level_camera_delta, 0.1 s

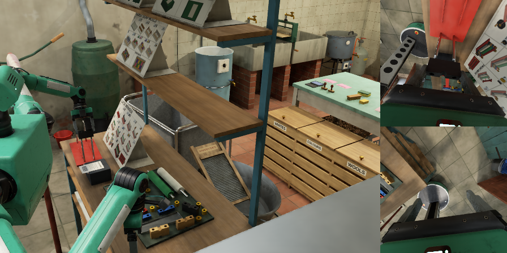R -159 771 811, 0 100 0, 5 0 -100, 110. L -578 893 1776, 19 88 -43, 90 1 43, 79. Base. Camera 1957, 0 44 90, 100 0 0

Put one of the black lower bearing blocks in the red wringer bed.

R500500500500500500500 L500503500500500500490
